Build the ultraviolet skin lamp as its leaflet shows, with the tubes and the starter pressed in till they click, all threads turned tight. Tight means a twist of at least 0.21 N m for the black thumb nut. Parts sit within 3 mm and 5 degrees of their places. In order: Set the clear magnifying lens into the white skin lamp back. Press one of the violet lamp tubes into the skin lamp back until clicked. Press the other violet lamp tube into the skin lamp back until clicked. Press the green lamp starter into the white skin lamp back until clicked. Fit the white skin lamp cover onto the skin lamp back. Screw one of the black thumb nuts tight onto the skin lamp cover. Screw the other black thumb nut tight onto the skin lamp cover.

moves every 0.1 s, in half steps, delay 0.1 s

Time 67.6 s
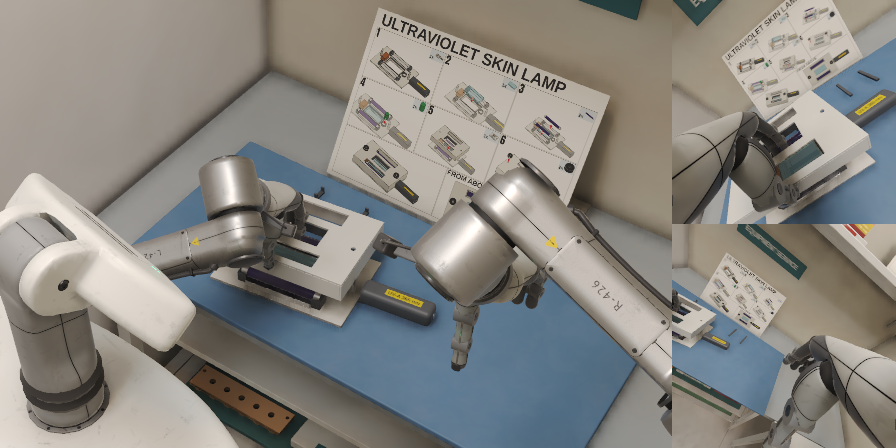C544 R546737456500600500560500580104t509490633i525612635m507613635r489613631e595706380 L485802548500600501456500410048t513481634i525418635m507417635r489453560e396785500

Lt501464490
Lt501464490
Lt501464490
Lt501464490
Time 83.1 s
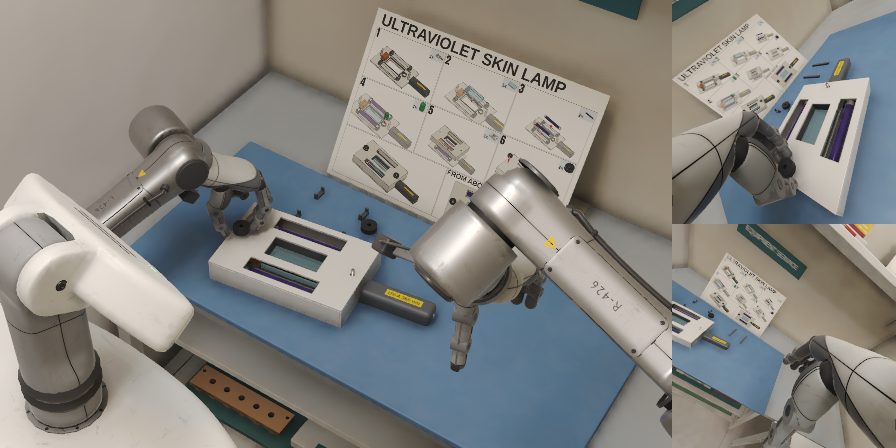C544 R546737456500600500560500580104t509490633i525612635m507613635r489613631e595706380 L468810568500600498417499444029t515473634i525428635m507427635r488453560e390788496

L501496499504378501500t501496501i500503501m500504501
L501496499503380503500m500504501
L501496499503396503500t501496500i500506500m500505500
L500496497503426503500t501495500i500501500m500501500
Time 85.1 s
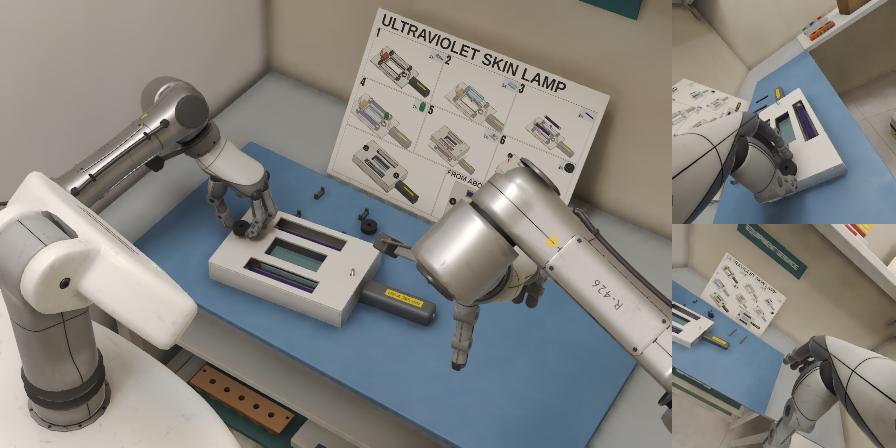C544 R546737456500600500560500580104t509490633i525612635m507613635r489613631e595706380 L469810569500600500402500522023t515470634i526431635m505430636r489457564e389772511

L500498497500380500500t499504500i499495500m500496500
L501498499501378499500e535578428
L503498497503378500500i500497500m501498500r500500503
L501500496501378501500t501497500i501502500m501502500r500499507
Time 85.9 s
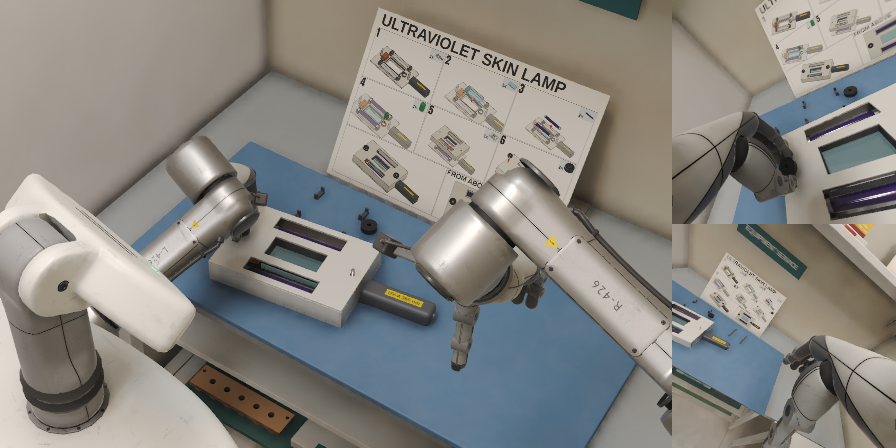C544 R546737456500600500560500580104t509490633i525612635m507613635r489613631e595706380 L469810568502600499489499401023t515468634i526429636m507429636r489456571e408796487

L499498499501484504500t500492498i499505499m500504498r500500498
L499498499500540503500t501486496i498507498m500506497r500500497
L499498499501584501500t501486496i499507498r500500497e420494519
L497498500500608500500t501486495i499508497m500507497r500500497
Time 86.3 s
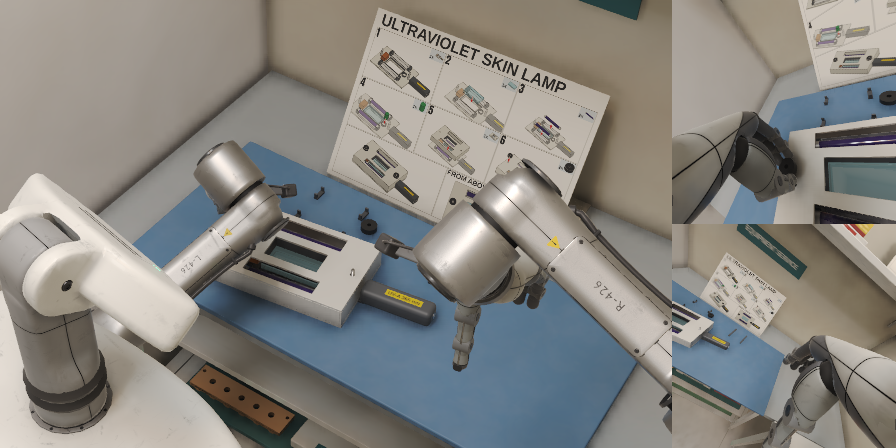C544 R546737456500600500560500580104t509490633i525612635m507613635r489613631e595706380 L469810568500600500506500400020t516467634i526430636m507431635r489456569e414796486

L499498501500620500500t501485495r500500497
L500498500500622497500t501486496r500500497
L501496499499622496500t501485496i499508498r500500497
L501496499497622497500t501485496r500499497e451426573
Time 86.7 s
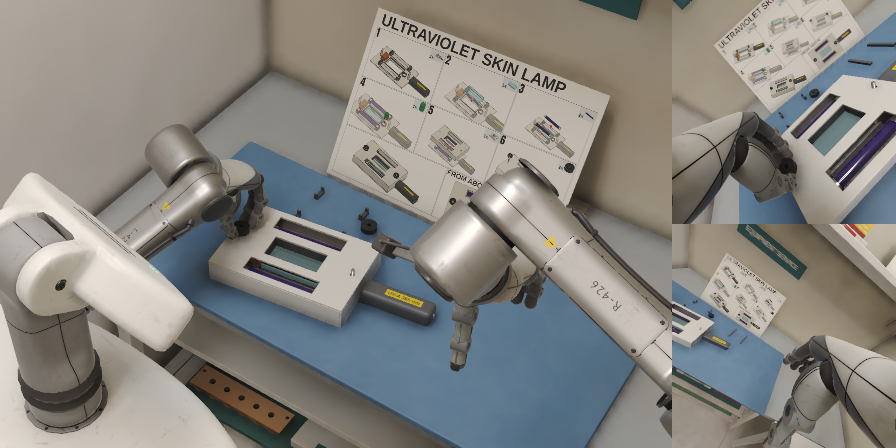C544 R546737456500600500560500580104t509490633i525612635m507613635r489613631e595706380 L469810568498600500440499420019t516467633i526431635m507432635r489456566e393790494

L500496497497620497500t501485495r500499497
L500496497497618497500t500488497i499505499m500504499
L500494497499600496500t500496499i500502500m500501500r500501501
L501494496499576496500t500501500i500499500m500499500r500501502
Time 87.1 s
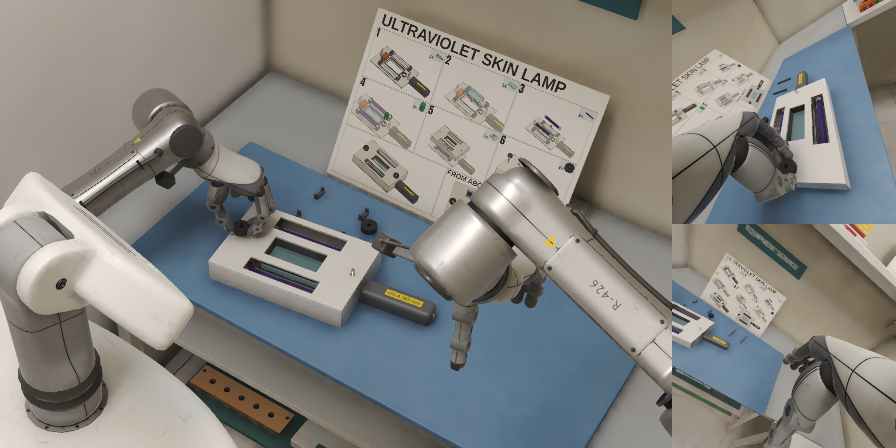C544 R546737456500600500560500580104t509490633i525612635m507613635r489613631e595706380 L469810569499600501400499505019t516467634i526431635m507432635r489455562e387774509

L501494496499544499500
Li500499500m500499500
Lt500499500i500498500m500499500
Lt500502500i500496500m500497500
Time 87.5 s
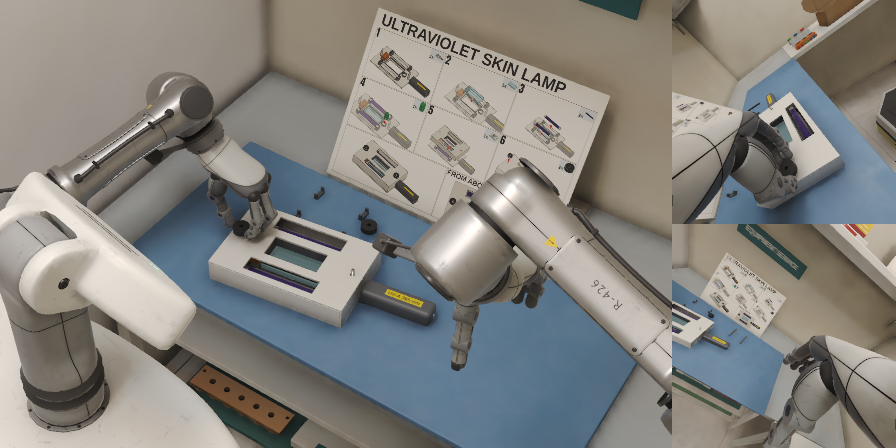C544 R546737456500600500560500580104t509490633i525612635m507613635r489613631e595706380 L469810568501600500409500540023t515470634i526430635m507431635r489456564e392767515

Li500497500m500496500
Li500499500m500498500
L499500499500484500500t500501500i500499500m500498500r500500502
L499500499500458500500t500501500r500500505e483530478
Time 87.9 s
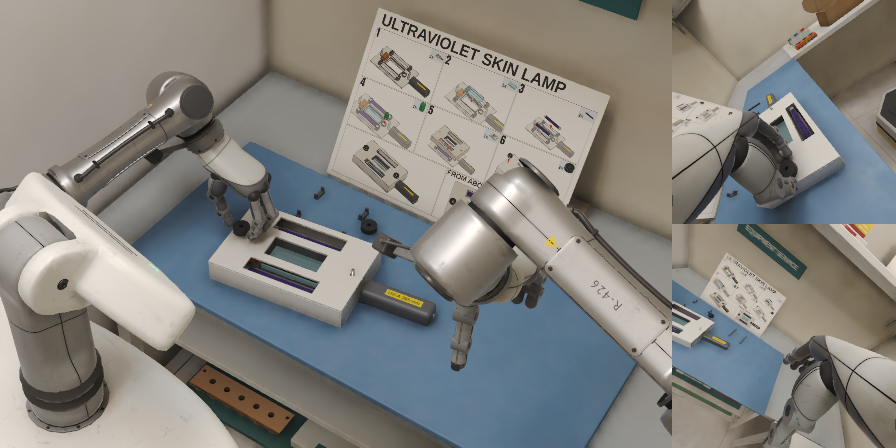C544 R546737456500600500560500580104t509490633i525612635m507613635r489613631e595706380 L469810568500600500408500540028t515472634i526427635m507427635r489456564e392767515

L497500497500428500500r500500505
L497498494500402500500t500501500r500500504e467562442
L497498494500386500500r500500503
L500498494503380500500e513576426
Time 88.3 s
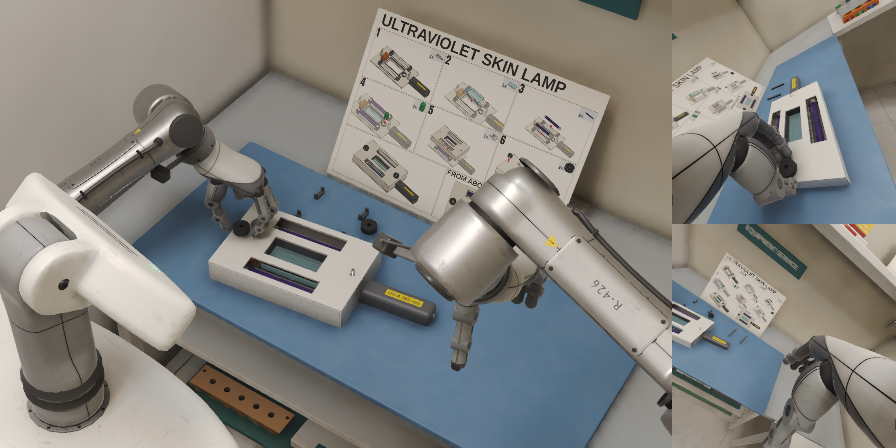C544 R546737456500600500560500580104t509490633i525612635m507613635r489613631e595706380 L468810569500600500400500504030t515472634i526426635m507426635r489456569e386776507

L501498496503380500500t500501500i500499500
L503498497503378500500
L503498497501378501500t500497500i500503500m500503500
L503498497503378503500t501496500i500504500m500504500
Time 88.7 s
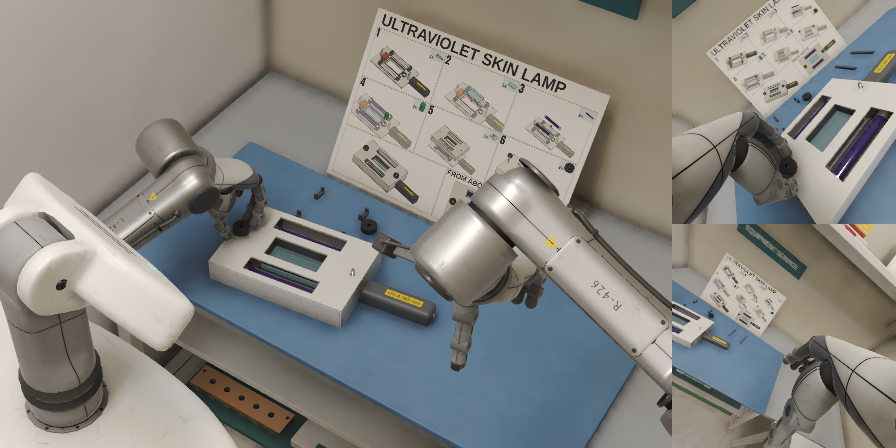C544 R546737456500600500560500580104t509490633i525612635m507613635r489613631e595706380 L468810568501600499431499427031t515473634i526426635m507426635r489456571e392791493

L501498496503390503500i500504500m500504500
L501498496503410503500t501497500i500504500m500504500
Lt500497500i500499500m500504500
L499498499501512504500i499499500m500499500
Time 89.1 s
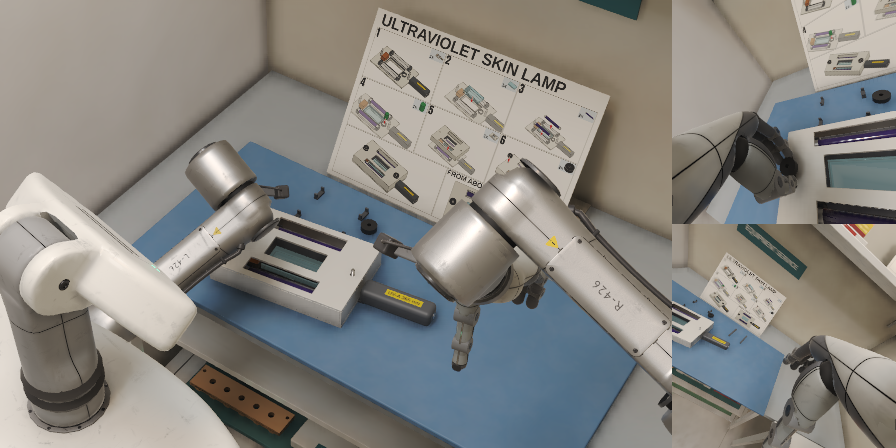C544 R546737456500600500560500580104t509490633i525612635m507613635r489613631e595706380 L468810568502600500513500401023t515469634i526429635m507429635r489456571e413796486

L497498500500564503500t500500501m500499500
L497498500499598501500t500495499i499504500m500504499r500500499
L497498500500616500500t501488497i499508499m500508498r500500497
L499498501500622497500t501484495i499510498m499509497
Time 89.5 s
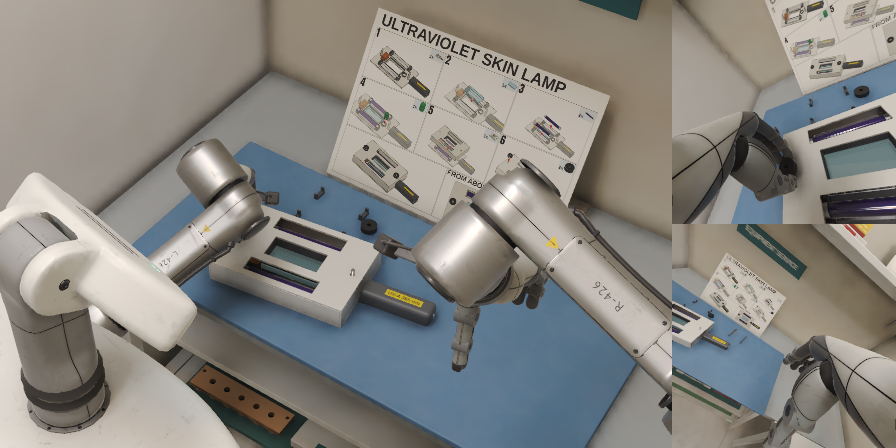C544 R546737456500600500560500580104t509490633i525612635m507613635r489613631e595706380 L469810568499600500479499402023t515468635i525429635m507430635r489456571e405795488

L499498499500622497500t501485495i499509497r500500497
L500498497500622497500t501483495i499510497m500508497r500500497
L500496497497622497500t501484495r500500497
L500496497497622497500t501484495r500500497e502418578
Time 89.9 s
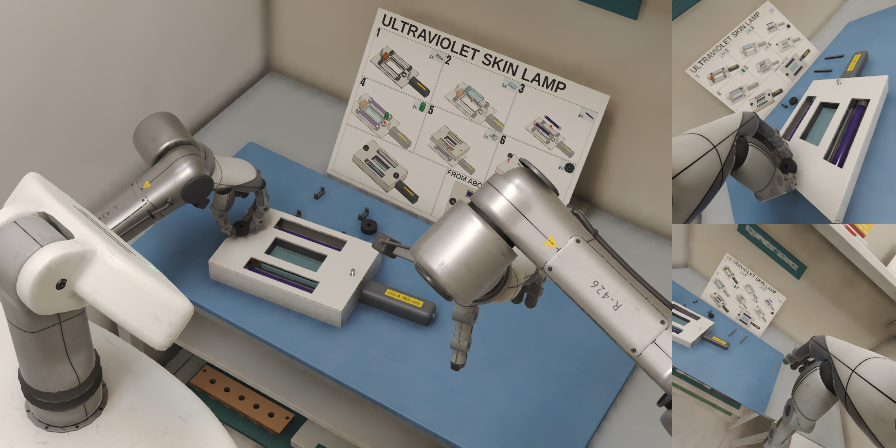C544 R546737456500600500560500580104t509490633i525612635m507613635r489613631e595706380 L468810569498600501412499453019t516467634i525431635m506432635r489456567e386784499

L500496497497610497500t500491498i500505499m500504499r500500499
L500494497497590497500t500499500i499500500m499500500r500500502
L499494496t500501500i500499500m499499500
L499496496499488499500i500499500
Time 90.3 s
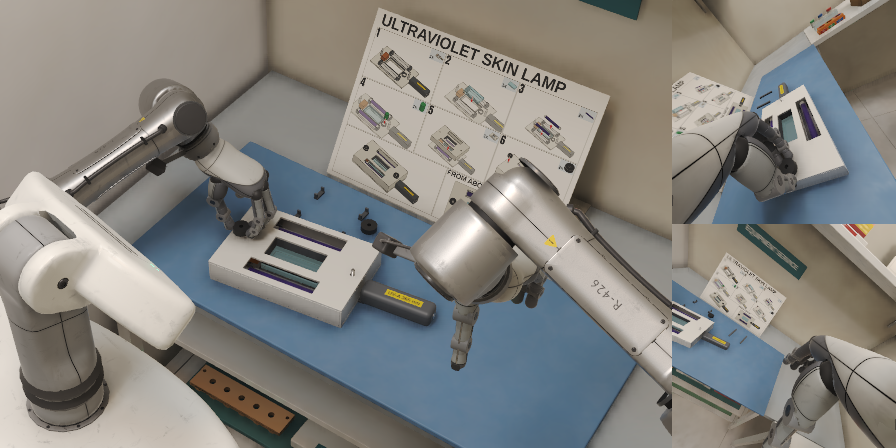C544 R546737456500600500560500580104t509490633i525612635m507613635r489613631e595706380 L469810569500600501404500528020t516468634i525431636m507432635r490456565e389769513

L497498494500436500500i500499500m500499500
L497498494500402500500t500500499i500498500m500498500e464560445
L499498496500384500500t500503500i500496500m500496500
L500498497501378499500m500497499e512578428
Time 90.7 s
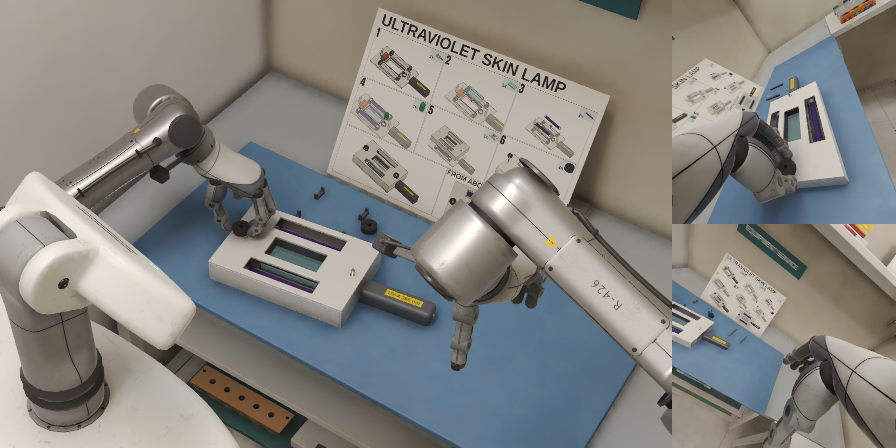C544 R546737456500600500560500580104t509490633i525612635m507613635r489613631e595706380 L468810568499600500400499495024t515469634i525429636m506429636r489456567e384775508

L501498499503376500500
L503498497503376500500r500500501
L503496497503376500500t501496500i500504500m501503501r500500504
L501496499503378500500t501495500i500506500
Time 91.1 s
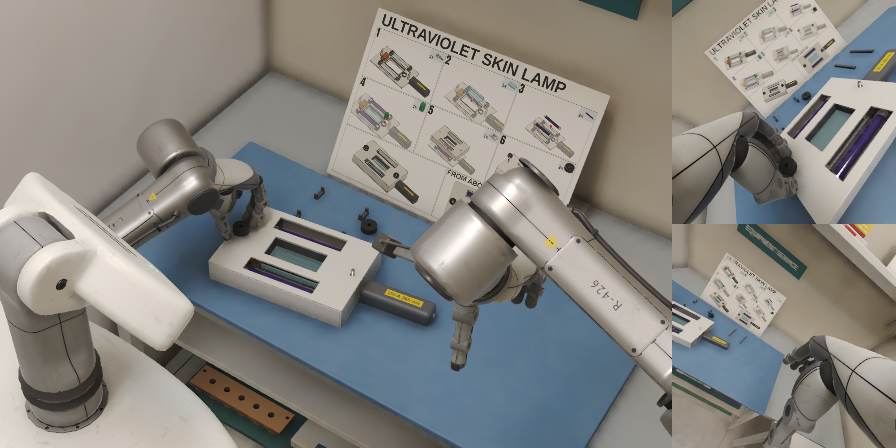C544 R546737456500600500560500580104t509490633i525612635m507613635r489613631e595706380 L468810568500600499431499428030t515472634i525426636m506426635r489456567e391790494

L501496499503388503500t501495500i500506500m500504500r500500503
L501496496503408503500t501496500i500501500m500506500
Lt500495499i500503499m500503499
L499498499503512503500t501489497i499507498m500505498r500500497
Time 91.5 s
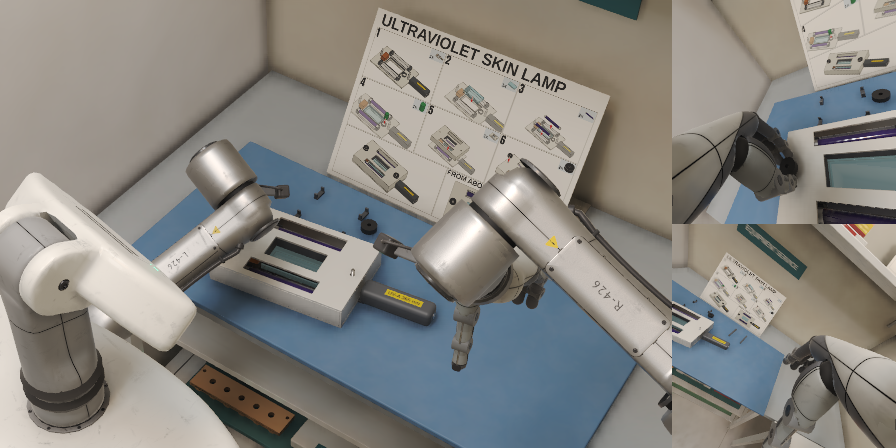C544 R546737456500600500560500580104t509490633i525612635m507613635r489613631e595706380 L468810568502600499512499401022t515468635i526429636m507430636r489456571e412795487

L497498500501564501500t501485495i498510497m500508496
L497496500500598500500t501490497i499507498m500506497r500500497
L499496501500614500500t501489497r500500497
L499496501501620499500t501487496i499508498m500507497r500500497
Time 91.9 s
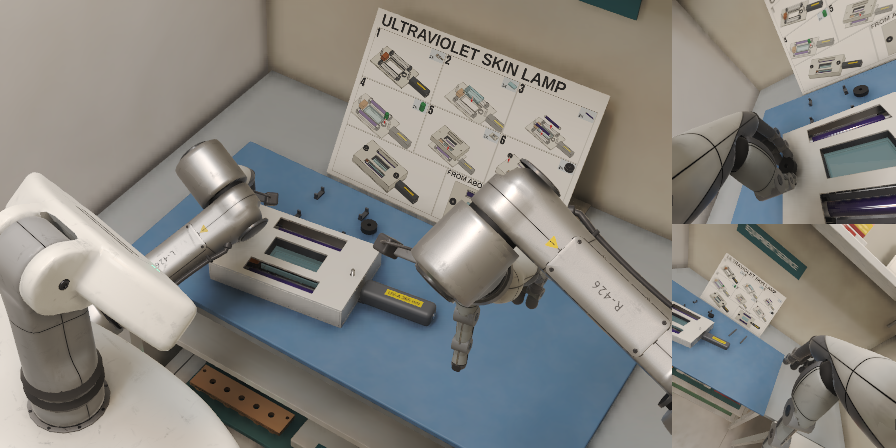C544 R546737456500600500560500580104t509490633i525612635m507613635r489613631e595706380 L469810568500600499479499402020t516466634i526430636m507430635r489456568e403794489

L500496500500622497500t501485495r500500497
L499496499499622496500t501485495r500500497
L499496499499622496500t501485495r500499497
L500496497497620497500t501485496r500499497e505420575
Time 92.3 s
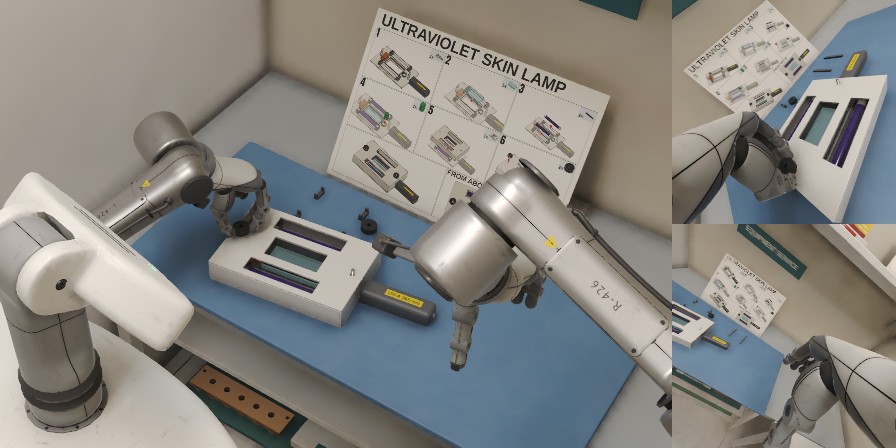C544 R546737456500600500560500580104t509490633i525612635m507613635r489613631e595706380 L468811568498600500412499453019t516466634i526431635m507430635r490456564e385783501

L501494499497610497500t500493498i499504499m500504499r500500499
L501494499497590497500t500501500i500501500m500501500r500501502
L501494496i500499500m500499500
L499494496499486499500i500499500
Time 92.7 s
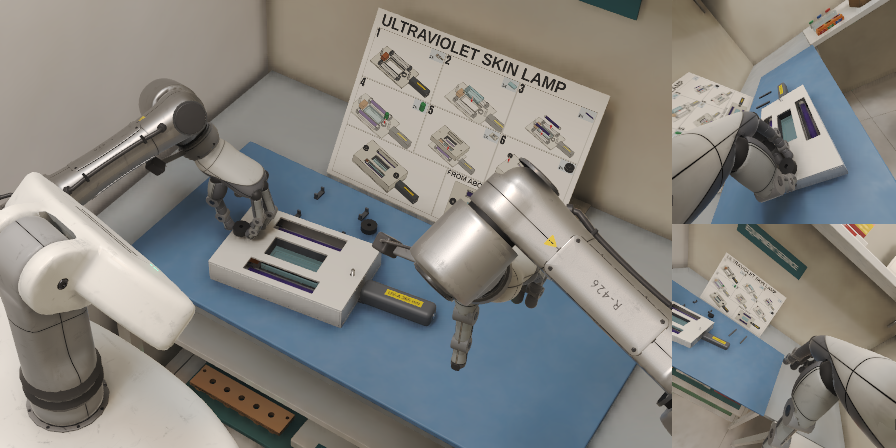C544 R546737456500600500560500580104t509490633i525612635m507613635r489613631e595706380 L469811569500600500404500529021t516468634i526431636m507430635r490456563e388768514

L499496496500434500500t500499500i500498500m500498500
L497498494500402500500t500500499i500498500e461558445
L499498496501384499500t499503500i500496500m500496500
L500498497501378499500e511580429
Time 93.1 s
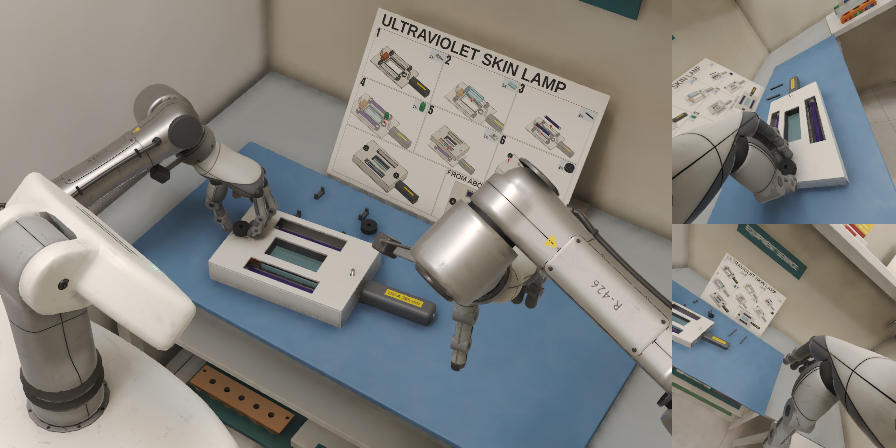C544 R546737456500600500560500580104t509490633i525612635m507613635r489613631e595706380 L468810568499600499400499495024t515469634i526429636m507428635r489456564e383773509

L501498499503378500500
L503498497503378500500t500502500i500499500m500501500r500500503
L503498497503376500500t500497500i500505500m500504500r500500507
L503496497501376501500t501496500i500506500m500505500
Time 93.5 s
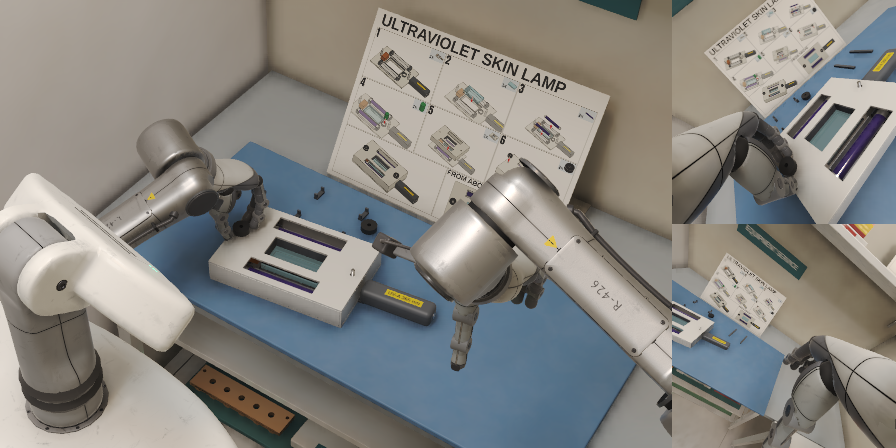C544 R546737456500600500560500580104t509490633i525612635m507613635r489613631e595706380 L468810568500600499439499421030t515472634i526426636m507425635r489456565e389789495

L503496497503388503500i500506499m500505500
L500496497504408504500t500497500i499501499m500505500
L500496497503438503500t500497500m500499500
L499496499503470503500t500499500i499503500m500501500
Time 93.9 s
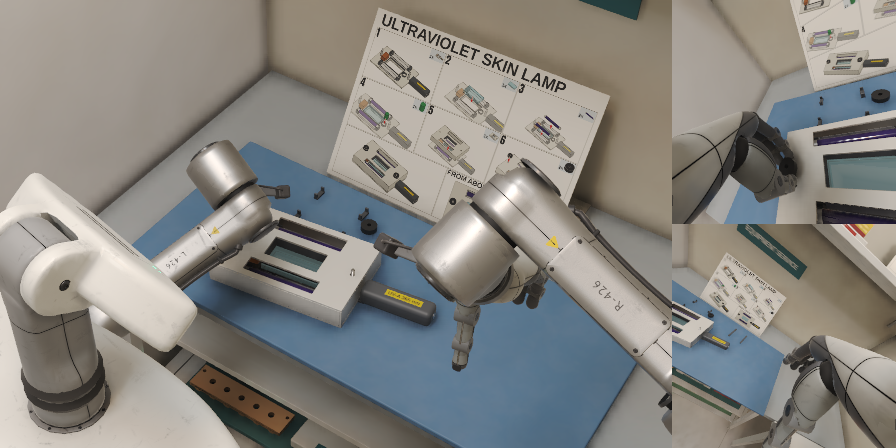C544 R546737456500600500560500580104t509490633i525612635m507613635r489613631e595706380 L469810568501600499513499401022t515468634i526430635m507430635r489456571e411795488

Lt500493498i499507499m500504498r500500498
Lt501486496i499509498m499508497r500500497
L499498499t501484495i499509497m499508497r500500497
L499498499500514500500t501483495i499510497r500500497
